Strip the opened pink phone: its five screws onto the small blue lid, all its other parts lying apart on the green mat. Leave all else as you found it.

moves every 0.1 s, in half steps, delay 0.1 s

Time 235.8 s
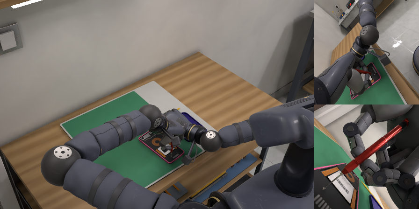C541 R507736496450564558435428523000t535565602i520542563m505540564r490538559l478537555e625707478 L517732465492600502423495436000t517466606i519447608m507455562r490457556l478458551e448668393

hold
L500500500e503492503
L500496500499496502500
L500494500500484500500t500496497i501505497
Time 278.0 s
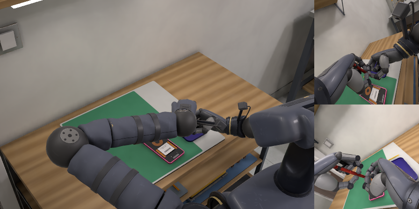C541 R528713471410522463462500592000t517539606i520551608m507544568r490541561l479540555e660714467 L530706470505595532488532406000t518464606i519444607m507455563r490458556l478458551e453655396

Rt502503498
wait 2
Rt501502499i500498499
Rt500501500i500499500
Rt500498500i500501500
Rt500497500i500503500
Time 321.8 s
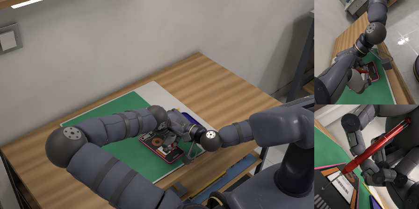C541 R506736496449564558435428522000t535565602i521542564m505540564r490538559l478538555e625707478 L517732464491599494442490419000t518464606i519443607m506455564r490457557l478458552e453654395

L500502500500478500500
L500502500499486502500
hold
L500502500500498500500
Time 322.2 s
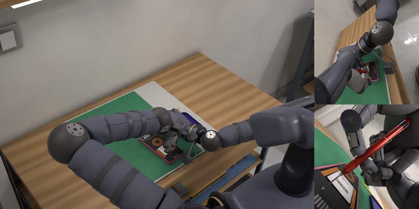C541 R507736496449564558435428522000t535565602i521542564m505540564r490538559l478538555e625707478 L517732464492599493455490412000t518464606i519443607m506455564r490457557l478458552e454652396

hold
hold
hold
L500502500500494500500
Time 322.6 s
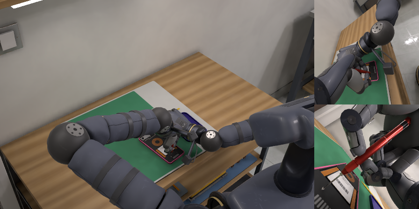C541 R506736496449564558435428522000t535565602i521542564m505540564r490538559l478538555e625707478 L517732464492599493455490411000t518464606i519443607m506455564r490457557l478458552e454652396

L500502500500488500500
L500502500500482500500
L500502500499476502500
L500502500499474502500
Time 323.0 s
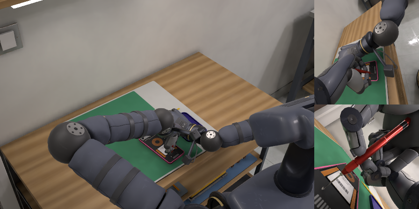C541 R506736496449564558435428522000t535565602i521542564m505540564r490538559l478538555e625707478 L517732464493599492465490407000t518464606i519443607m506455564r490457557l478458552e454652396

L500502500500474500500
L498502499500474500500
L500502497500472500500e511492512
L501502498500472500500
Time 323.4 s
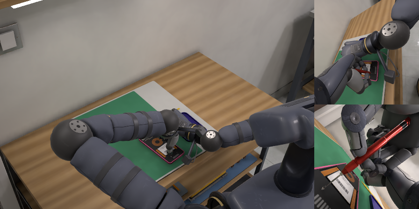C541 R506736496449564558435428522000t535565602i521542564m505540564r490538559l478538555e625707478 L517732463495599490484490402000t518464606i519443607m506455564r490457557l478458552e455651398

L500502500499474502500
L500502500499474502500
L500502500500474500500
L500502500500474500500
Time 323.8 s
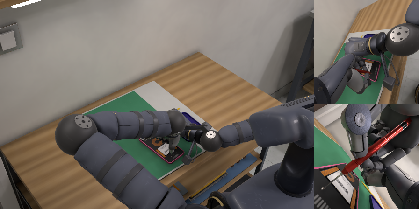C541 R507736496449564558435428522000t535565602i521542564m505540564r490538559l478538555e625707478 L517732463497599489504490401000t518464606i519443607m506455564r490457557l478458552e458650400

L500502500500472500500
L501502498499472502500
L501502498499474502500
L500502500500480500500
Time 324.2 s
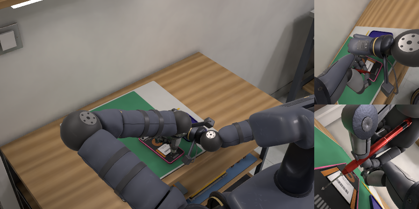C541 R507736496449564558435428522000t535565602i521542564m505540564r490538559l478538555e625707478 L517732463499599489524490404000t518464606i519443607m506455564r490457557l478458552e460650403

L500502500500488500500e511494509
L500502500500494500500
hold
hold
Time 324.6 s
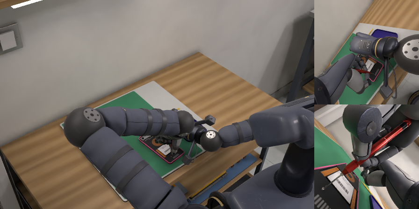C541 R507736496449564558435428522000t535565602i521542564m505540564r490538559l478538555e625707478 L517732463500599489532490406000t518464606i519443607m506455564r490457557l478458552e462649405

hold
hold
hold
L500502500499496502500
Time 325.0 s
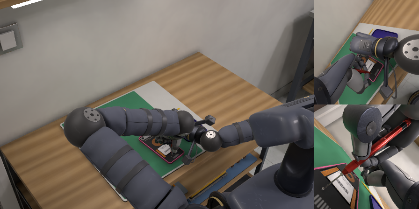C541 R507736496449564558435428522000t535565602i521542564m505540564r490538559l478538555e625707478 L517732463500599489532490406000t518464606i519443607m506455564r490457557l478458552e462649405

L500502500499492502500
L500502500500488500500
L501502498500484500500
L500502497500482500500
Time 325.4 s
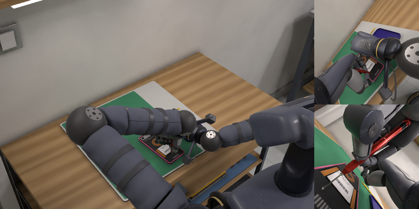C541 R507736496449564558435428522000t535565602i521542564m505540564r490538559l478538555e625707478 L517732463501599489539490408000t518464606i519443607m506455564r490457557l478458552e463649406

L500502500500482500500
L500502500500486500500
L500502500499490502500
hold
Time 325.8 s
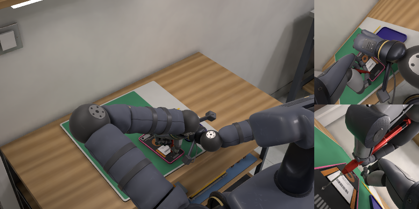C541 R507736496449564558435428522000t535565602i521542564m505540564r490538559l478538555e625707478 L517732463502599490550490414000t518464606i519443607m506455564r490457557l478458552e465649408

hold
hold
hold
hold
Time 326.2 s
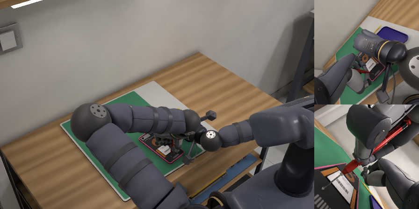C541 R507736496449564558435428522000t535565602i521542564m505540564r490538559l478538555e625707478 L517732463502599489550490414000t518464606i519443607m506455564r490457557l478458552e465649409

hold
L500502500500494500500
L500502500500488500500
L500502500500480500500
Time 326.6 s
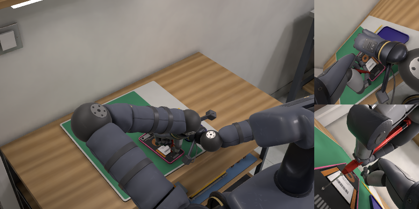C541 R507736496449564558435428522000t535565602i521542564m505540564r490538559l478538555e625707478 L517732463502599490553490416000t518464606i519443607m506455564r490457557l478458552e465649409

L500502500500474500500
L501502498498472499500e520496517
L500502500498470499500
L500502500499470502500
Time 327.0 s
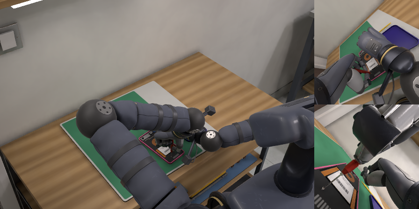C541 R507736496449564558435428522000t535565602i521542564m505540564r490538559l478538555e625707478 L517732463505599490568489427000t518464606i519443607m506455564r490457557l478458552e468648412

L501502498499470502500
L501502498500472500500
L501502498500472500500
L500502500500470500500
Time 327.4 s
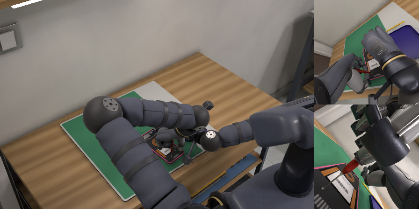C541 R507736496449564558435428522000t535565602i521542564m505540564r490538559l478538555e625707478 L517732463507599491582490444000t518464606i519443607m506455564r490457557l478458552e471648415

L500502500499470502500
L501502498497470500500
L501502498498472499500e515500513
L501502498500472500500
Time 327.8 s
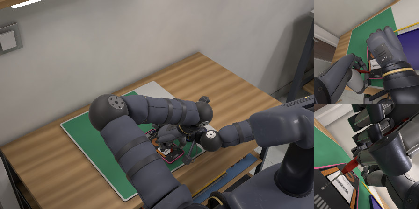C541 R507736496449564558435428522000t535565602i521542564m505540564r490538559l478538555e625707478 L518732462508599493593489464000t518464606i519443607m506455564r490457557l478458552e474649418

L500502500500470500500t502495498i500503499m500500499r500500499
L502502501500470500500
L501502498499472502500
L501502498498472499500
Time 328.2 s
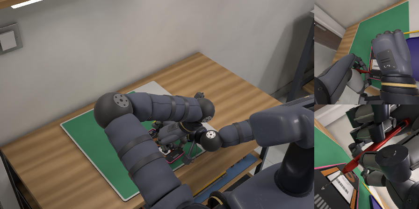C541 R507736496449564558435428522000t535565602i521542564m505540564r490538559l478538555e625707478 L518732462510599495598490485000t518464606i519443608m506455564r490457557l478458552e477650420

L500502500498472499500
L502502501500478500500
L502502501500486500500
L500502500500492500500
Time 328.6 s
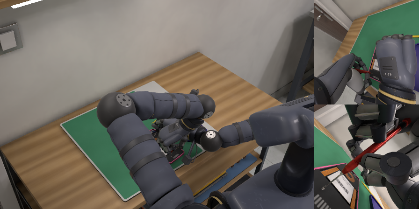C541 R507736496449564558435428522000t535565602i521542564m505540564r490538559l478538555e625707478 L518732462511599497599490502000t519464606i519443608m506455563r490457557l478458552e478651422

hold
hold
hold
hold
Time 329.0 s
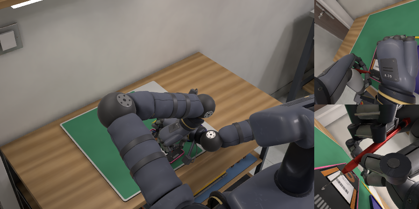C541 R507736496449564558435428522000t535565602i521542564m505540564r490538559l478538555e625707478 L518732462511599497599490505000t519464606i519443608m506455563r490457557l478458552e479651422

L500498500
L500494500500502500500
L500494500499514502500
L501494498500532503500e493486489
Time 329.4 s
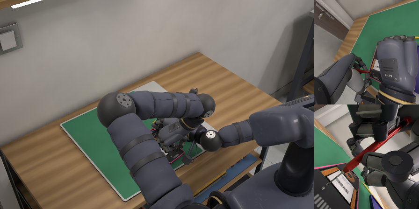C541 R506736496449564558435428522000t535565602i521542564m505540564r490538559l478538555e625707478 L518731462510599497599490503000t519464607i518443608m506455563r490457557l478458552e479651422

L501494498502552501500
L498494499500570500500
L496496502500586500500e461486462
L496498502501594498500
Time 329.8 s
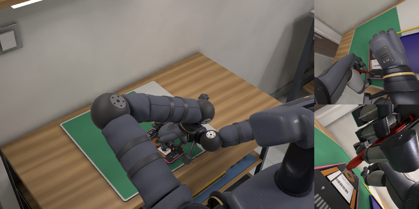C541 R507736496449564558435428522000t535565602i521542564m505540564r490538559l478538555e625707478 L517730462507599492587491452000t519464607i518443608m506455563r490457557l478458552e473648416

L499500502501596498500e445498447
L499500502500598500500
L499500502500598500500
L500500503500598500500e448516444
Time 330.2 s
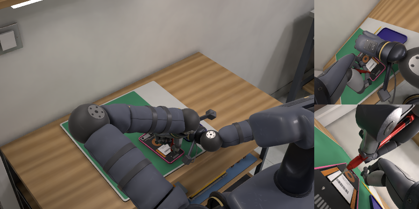C541 R507736496449564558435428522000t535565602i521542564m505540564r490538559l478538555e625707478 L517730463501599490541490409000t519464607i518443608m506455563r490457557l478458552e464648407

L500500503500594500500
L500498503500590500500e468510458
L500500503501584498500t500495497
L500500503501576498500
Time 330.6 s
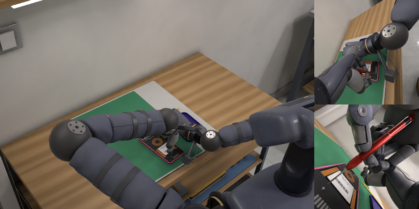C541 R506736496449564558435428522000t535565602i521542564m505540564r490538559l478538555e625707478 L517730463494599491473490404000t519464607i518443608m506455563r490457557l478458552e455651397

L500500503500572500500
L502500504500574500500e480556496
L503500503500576500500e478594505
L500502500500580500500
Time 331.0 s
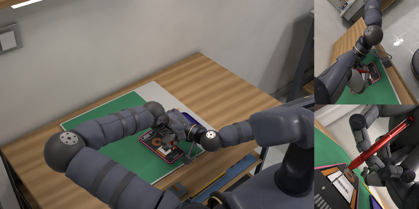C541 R507736496449564558435428522000t535565602i521542564m505540564r490538559l478538555e625707478 L517730464491599496426490433000t518463606i518443608m506455563r490457557l478458552e451658394

L500500500500588500500
L506498499500590500500
L506500499500580500500
L503500500500564500500
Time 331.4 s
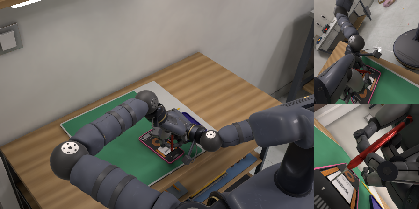C541 R507736496449564558435428522000t535565602i521542564m505540564r490538559l478538555e625707478 L518730464490599502401490490000t518463606i518443608m506455563r490457557l478458552e451672400

L501502498500548500500
L501502498500528500500
L500504500500508500500
L499502502502496501500
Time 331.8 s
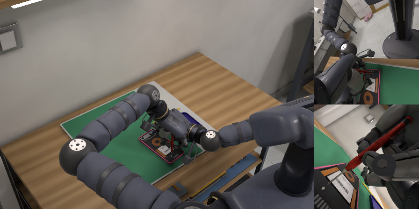C541 R507736496449564558435428522000t535565602i521542564m505540564r490538559l478538555e625707478 L518731464492600505402491520000t518463606i518443608m506455563r490457557l478458552e455675406

L500502500500494500500
L500502500500494500500
L500502500500494500500
L500500500500494500500
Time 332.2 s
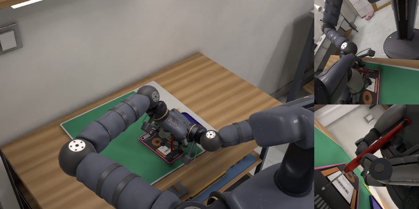C541 R506736496449564558435428522000t535565602i521542564m505540564r490538559l478538555e625707478 L518731464491600504402491516000t518463606i518443608m506455563r490457557l478458552e455676405

L498500499500496500500
L498500499500496500500
hold
hold
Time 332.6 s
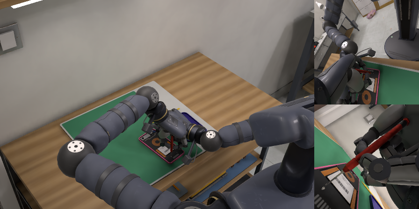C541 R506736496449564558435428522000t535565602i521542564m505540564r490538559l478538555e625707478 L518731464491600504401491512000t518463606i518443608m506455563r490457557l478458552e454676404

Lt499495498i501504498
hold
hold
hold
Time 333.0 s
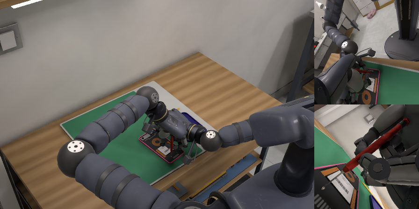C541 R506736496449564558435428522000t535565602i521542564m505540564r490538559l478538555e625707478 L518731464491600504401491512000t517464607i519443608m506455563r490457557l478458552e454676404

hold
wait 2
L500502500500498500500
hold
L500502500500498500500
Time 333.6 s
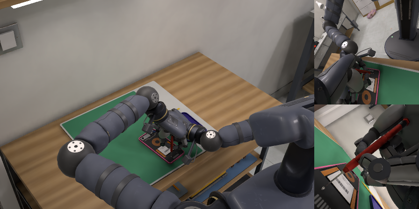C541 R506736496449564558435428522000t535565602i521542564m505540564r490538559l478538555e625707478 L518731464491600504401491512000t517463607i519443608m506455563r490457557l478458552e454676404

L500502500500496500500
L500502500
Lt501497498i500502499m500500501
Lm500501502r500500501l501501501
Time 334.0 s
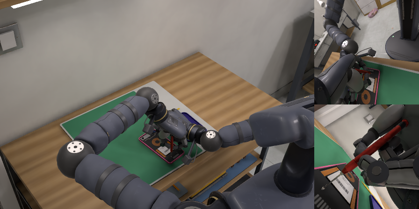C541 R507736496449564558435428522000t535565602i521542564m505540564r490538559l478538555e625707478 L518732464491600504401491510000t517464607i519443608m506455563r490457557l478458552e454676404

Lr500501502
hold
hold
L501502498500498500500t500496498m500500501
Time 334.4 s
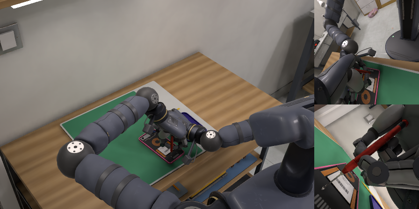C541 R507736496449564558435428522000t535565602i521542564m505540564r490538559l478538555e625707478 L518732464491600504401491510000t518464606i518443608m506456565r490458558l479459553e454676404

hold
Lt500495498i500503498
L502502501500498500500i501504498m500499499r500499499
Ll500499499
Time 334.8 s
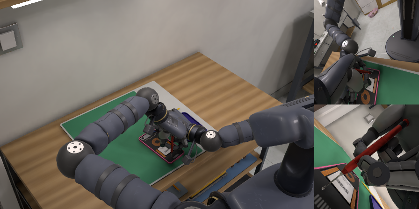C541 R506736496449564558435428522000t535565602i521542564m505540564r490538559l478538555e625707478 L518732464491600504401491509000t517464606i518443608m506456565r490458558l479459553e454676404

Lr500499498
Lm500500499
hold
hold
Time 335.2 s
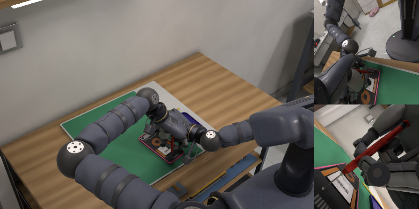C541 R507736496449564558435428522000t535565602i521542564m505540564r490538559l478538555e625707478 L518732464491600504401491508000t517464606i519443607m506455564r490457557l478458552e454676404

hold
hold
L497502500500498500500
hold
hold
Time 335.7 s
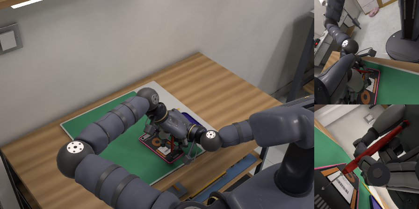C541 R507736496449564558435428522000t535565602i521542564m505540564r490538559l478538555e625707478 L518732464491600504401491507000t517464606i519443607m506455564r490457557l478458552e454676404

hold
hold
hold
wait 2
L499502502500498500500
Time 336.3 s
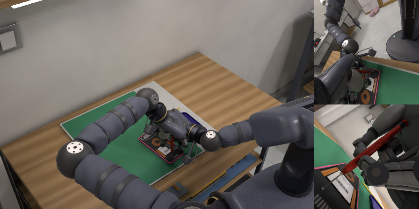C541 R507736496449564558435428522000t535565602i521542564m505540564r490538559l478538555e625707478 L518732464491600504401491507000t517464606i519443608m506455564r490457557l478458552e454676404

hold
L499502502500498500500
hold
L499502502502498501500
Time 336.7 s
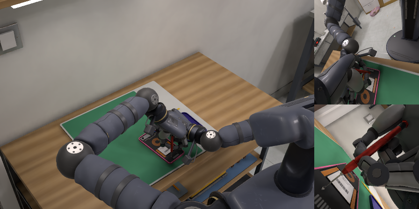C541 R507736496449564558435428522000t535565602i521542564m505540564r490538559l478538555e625707478 L518732464491600503401491506000t517464606i519443607m506455564r490457557l478458552e454676404

hold
hold
hold
hold
L497502500500496500500
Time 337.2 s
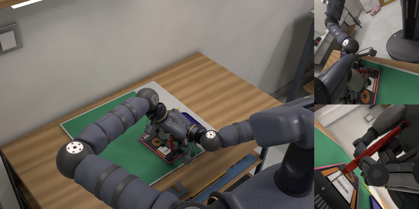C541 R507736496449564558435428522000t535565602i521542564m505540564r490538559l478538555e625707478 L518732465490599504401490505000t517464606i519443607m506455564r490457557l478458552e454676404

L498502499500494500500
L498502499500490500500t501495497e497494495
L499502502500486500500e495488491
L499502502500482500500
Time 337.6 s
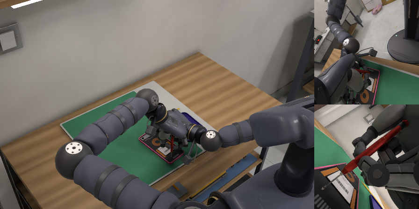C541 R507736496449564558435428522000t535565602i521542564m505540564r490538559l478538555e625707478 L518732464490599503400490501000t517464606i519443607m506455564r490457557l478458552e453675403

L498502499500478500500
L498502499500474500500
L498502499500472500500
L497502500500470500500
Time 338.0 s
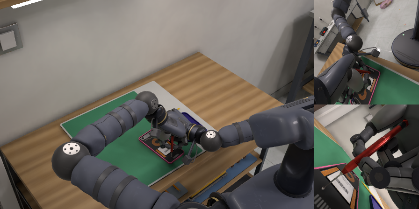C541 R507736496449564558435428522000t535565602i521542564m505540564r490538559l478538555e625707478 L518732464490599501402490485000t518464606i519443607m506455564r490457557l478458552e452673400

L499502502500470500500
L498502499500470500500
L498502499500470500500
L498502499500470500500
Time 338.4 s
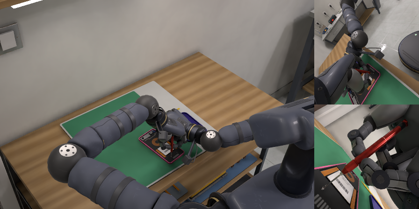C541 R507736496449564558435428522000t535565602i521542564m505540564r490538559l478538555e625707478 L517732464490599499407490464000t518464606i519443607m506455564r490457557l478458552e450672397

L498502499500470500500e495482488
L497502500500470500500
L498502499500472500500
L498502499500472500500
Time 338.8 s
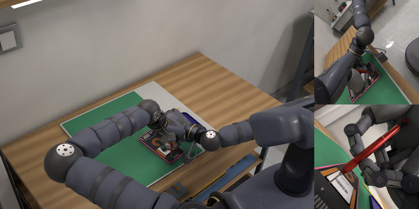C541 R507736496449564558435428522000t535565602i521542564m505540564r490538559l478538555e625707478 L517732464491600497418491444000t518464606i519443607m506455564r490457557l478458552e449668395

L500502500500470500500
L498502499500470500500
L498502499500472500500e503486500
L500502500500472500500
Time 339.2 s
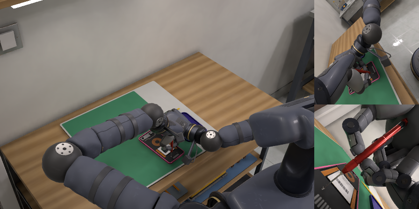C541 R507736496449564558435428522000t535565602i521542564m505540564r490538559l478538555e625707478 L517732464492600495432491427000t518464606i519443607m506455564r490457557l478458552e449666394

L500502500500472500500
L498502499500478500500
L500502500500486503500
L500502500499492502500
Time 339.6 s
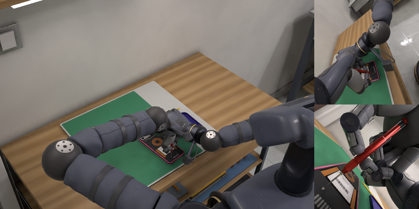C541 R507736496449564558435428522000t535565602i521542564m505540564r490538559l478538555e625707478 L517732464493600494448491415000t518464606i519443607m506455564r490457557l478458552e449664394

hold
L500502500500500500500
hold
hold
